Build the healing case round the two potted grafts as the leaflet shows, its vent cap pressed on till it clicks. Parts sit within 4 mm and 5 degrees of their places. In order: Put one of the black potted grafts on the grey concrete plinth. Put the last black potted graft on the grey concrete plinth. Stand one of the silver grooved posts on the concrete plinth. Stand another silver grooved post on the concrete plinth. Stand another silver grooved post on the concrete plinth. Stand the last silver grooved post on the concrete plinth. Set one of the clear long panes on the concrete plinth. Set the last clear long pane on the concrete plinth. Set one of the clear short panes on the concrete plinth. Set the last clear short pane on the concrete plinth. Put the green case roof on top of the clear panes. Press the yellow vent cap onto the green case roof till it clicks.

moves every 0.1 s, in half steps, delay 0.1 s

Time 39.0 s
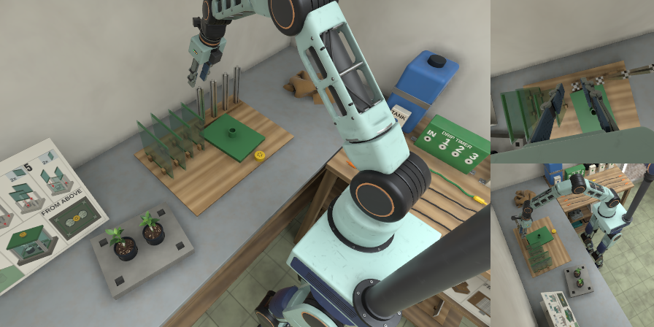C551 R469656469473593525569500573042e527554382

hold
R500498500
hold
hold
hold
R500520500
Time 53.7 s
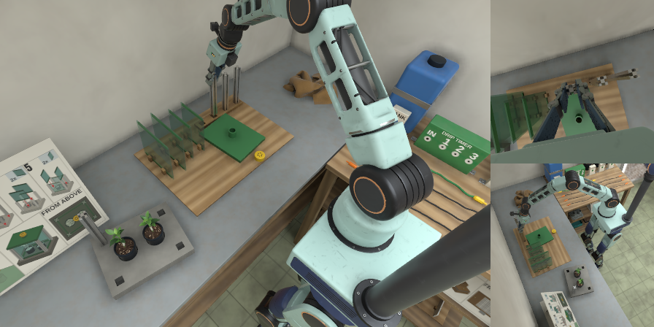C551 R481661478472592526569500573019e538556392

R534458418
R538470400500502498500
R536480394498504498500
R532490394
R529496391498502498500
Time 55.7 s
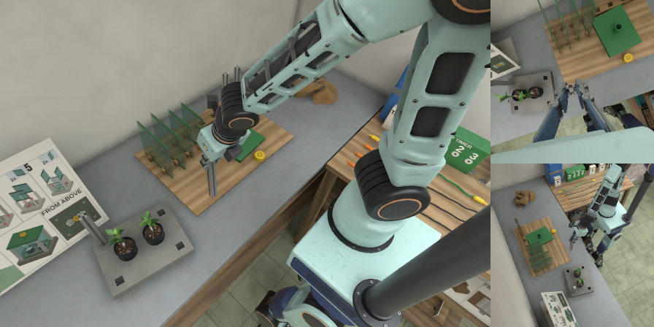C551 R483652367476593529577500563019e555522329

R438498406498504500500
R433498410498504500500
R427498413
R425500417498502500500
R422500421498504502500
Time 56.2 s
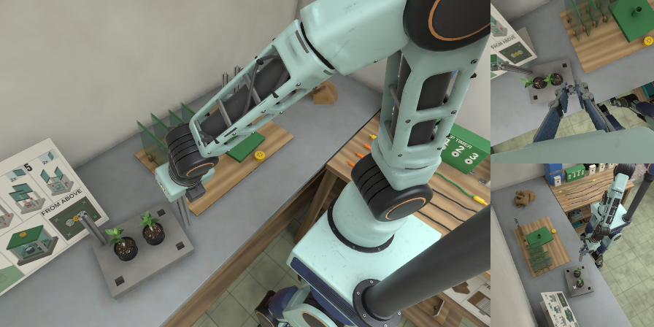C551 R465651342478593530580499561019e542526321

R416502426
R413506428500502502500
R409512433500502502500
R409520437498502502500
R410524439498502502500
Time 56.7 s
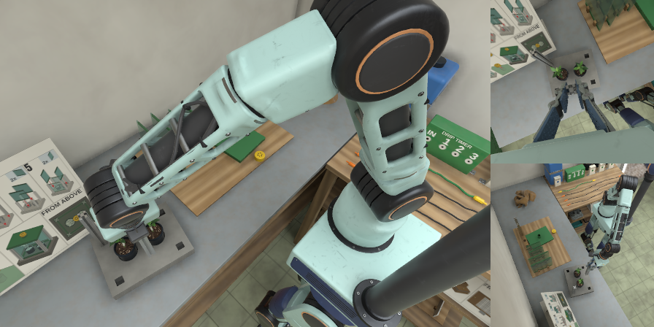C551 R440654320479593531582499558019e524537311

R416528444500502502500
R444534463
R474538482
R492524497498500502500
hold
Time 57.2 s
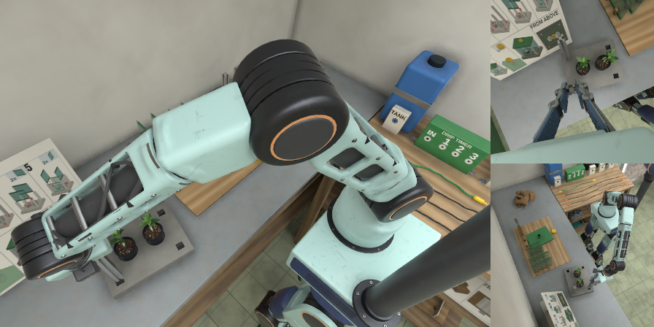C551 R427662312479593531582500557019e512548306

R500500502
hold
hold
hold
hold
R500506498
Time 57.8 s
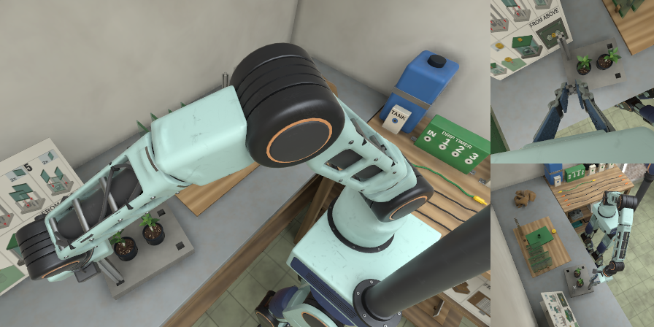C551 R427662312479593531583500556019e512548306

R498514496
R498518496
R498516498
R500516500
R500516500
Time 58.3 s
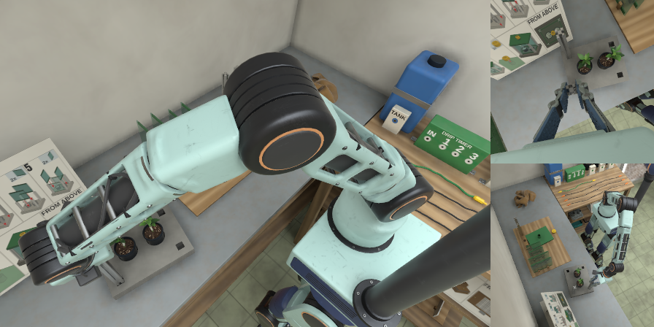C551 R427667311479593531583500556019e511550305

R500518500
R500518500
R502518500
R502516500
R500510500
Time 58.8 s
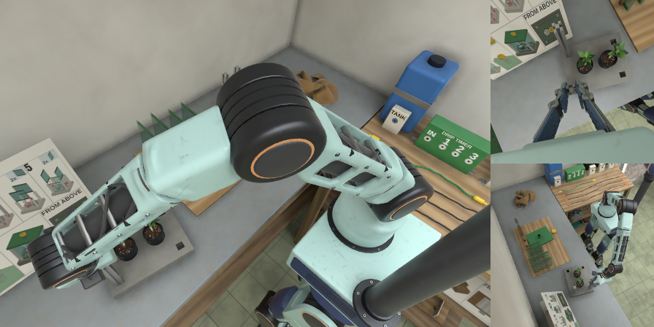C551 R427672311479593531582500557019e509552304

hold
hold
R500502500500500500517
hold
hold
hold
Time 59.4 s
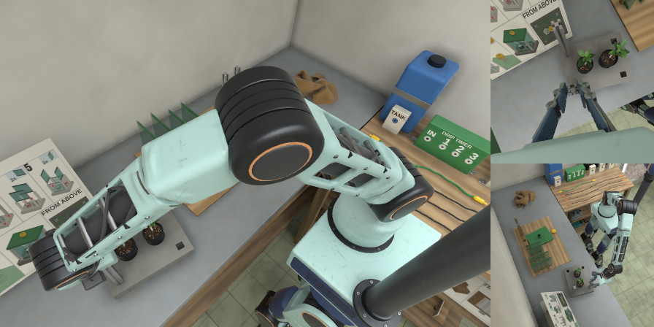C551 R427672311479593531582500557036e509552304

hold
hold
R500476500
R500448502500500500506
R503426510
R508422521
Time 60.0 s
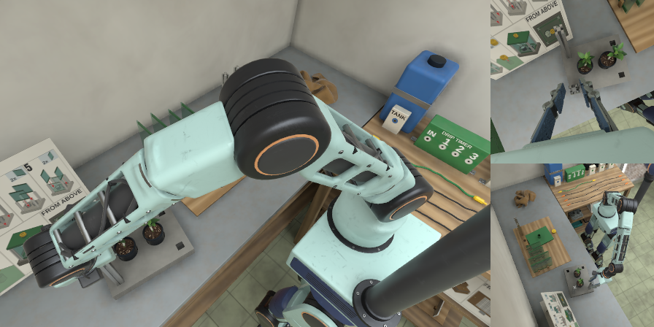C551 R427665312479593531582500557039e512548306

R519448552500498500500
R531482585
R536500601500496498500
R536500601
R536500599500498500500
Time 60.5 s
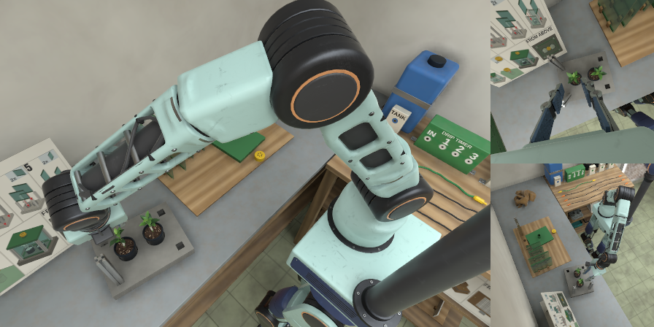C551 R434656333478593530581500559042e520538317

R536500601500498500500
R536500601500496500500
R536500599
R538500597502496500500
R538502599
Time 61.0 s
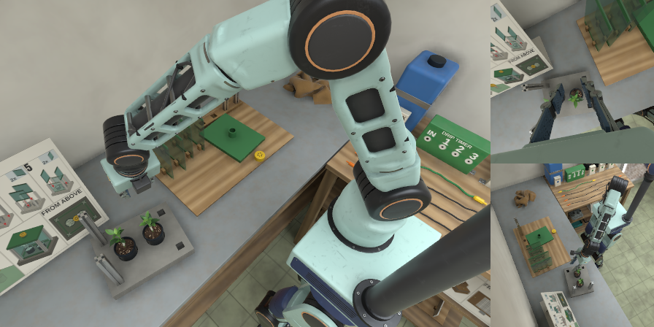C551 R443656358477593529579500561042e526533329

R536500599500498498500
R536500601500498498500
R536500599500496500500
R536500599500496500500
R534500597
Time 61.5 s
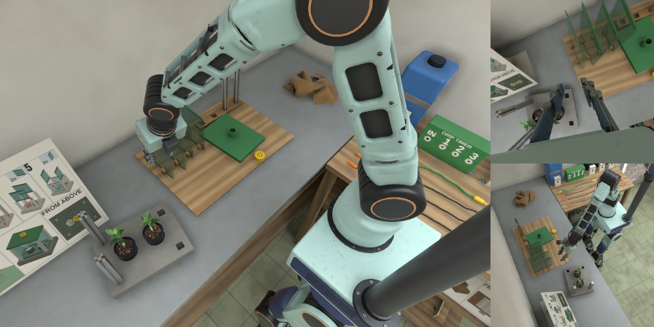C551 R454656388476593529577500564042e530532342

R536500601500498500500
R536500601500496500500
R536500599500496500500
R536500597500496500500
R534500599
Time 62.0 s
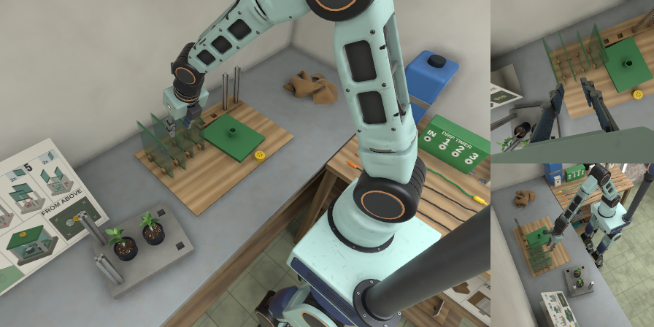C551 R464656415476593528575500566042e535534358

R536500601500498502500
R536500601500496502500
R536500599
R536500601502496500500
R536500601
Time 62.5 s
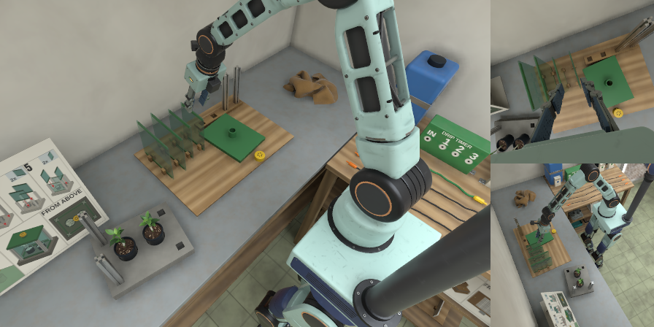C551 R473656443475593527573500569042e542539374

R536500599500498502500
R536500601500498502500
R534500599500496500500
R534500599502496500500
R536500601502496502500
